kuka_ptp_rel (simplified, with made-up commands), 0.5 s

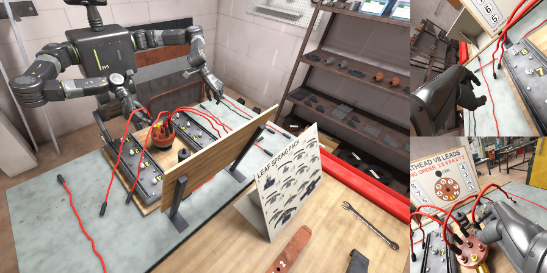R joints 91 32 -100 119 22 -83 159, 535 -44 213, 58 54 -61, 71 -70 5, 2, tips 13 36 123, 16 60 125, 7 45 62, -10 42 56, -22 42 51. L joints 104 44 -101 87 63 -73 54, 600 291 211, -3 17 -99, -98 -18 0, 17, tips 16 -25 124, 15 -69 125, 6 -44 74, -10 -41 65, -21 -40 59. Torso joints 326. Base. Camera 1202 -326 764, -53 50 -68, 66 75 5

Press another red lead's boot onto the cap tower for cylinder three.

R: GRIP(0.0)
L: GRIP(16.5)
